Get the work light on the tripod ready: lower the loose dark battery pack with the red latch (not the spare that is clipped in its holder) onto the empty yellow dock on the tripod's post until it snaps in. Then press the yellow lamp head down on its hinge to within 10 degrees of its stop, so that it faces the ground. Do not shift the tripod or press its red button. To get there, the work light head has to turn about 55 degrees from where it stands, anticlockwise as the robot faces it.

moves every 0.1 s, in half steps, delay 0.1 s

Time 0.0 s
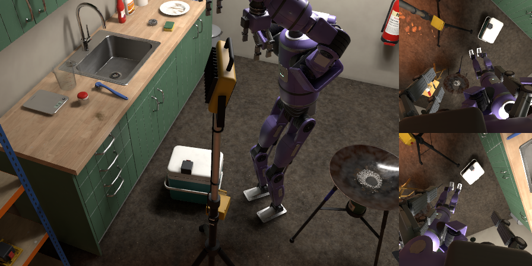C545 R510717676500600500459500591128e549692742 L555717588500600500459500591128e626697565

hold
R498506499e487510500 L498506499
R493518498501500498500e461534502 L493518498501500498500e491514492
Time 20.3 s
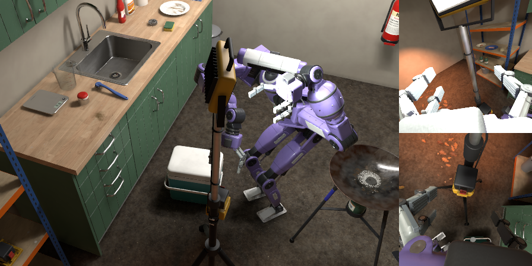C545 R530842541481584449406500535128e509790650 L557731521418517446445500584128e653789539

R500450500e507458502 L502448499e509448508
R502452499e507458502 L500452500e511450509
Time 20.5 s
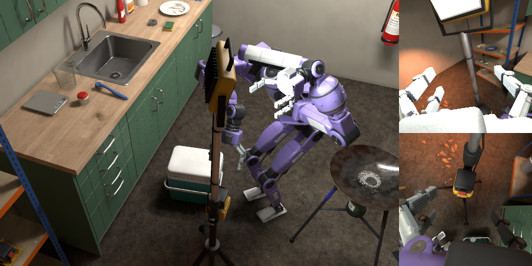C545 R530836541481584450406500535128e510786650 L558725521418517446445500584128e654783539

R502458499e507460502 L501458502498500501500e517454509
R501460502499500502500e507460504 L502460501e520454511
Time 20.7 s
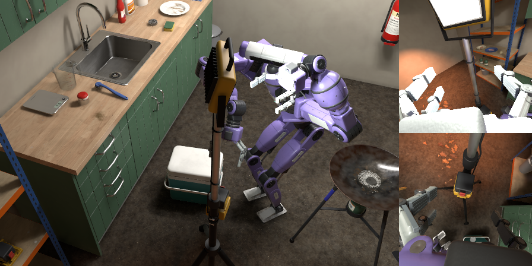C545 R530831541481584450406500535128e510781651 L558720521418517446445500584128e655778540

R500460500e507460504 L502460501e521454513
R500462500e507462504 L502462501e516456510
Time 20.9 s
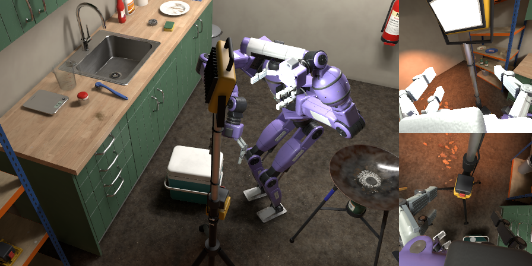C545 R530826541480584449406499535128e511777651 L558716521418516446445500583128e657772542

R500462500e507462504 L502460501e515456508
R500458500e509458503 L502458499e517452509
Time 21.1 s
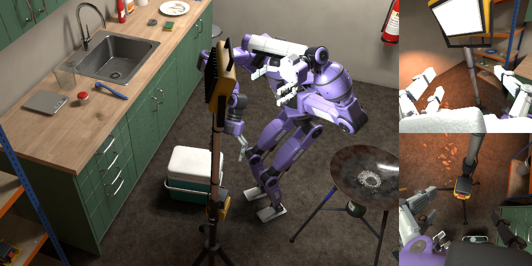C545 R530822541480584449406499535128e512772652 L558711522418516446445500584128e658768542

R500454500e512454505 L502456499501500502500e517450509
R501456502e512454505 L502454501e520450511
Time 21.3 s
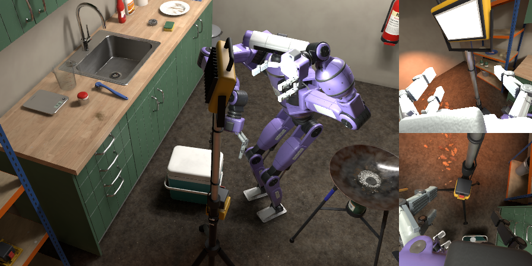C545 R530817541480584449406499535128e513767652 L558706522418516446445500584128e660762543

R501460502e514456504 L502460501e522450512
R500460500e516456504 L502460501e520450511
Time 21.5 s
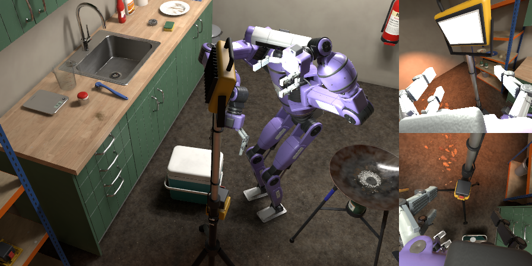C545 R530812542481584449406499535128e515762653 L559701522418516446445500583128e662756545

R499460498e516456505 L502460501e520450511
R502464499e518458505 L501464502e520450511
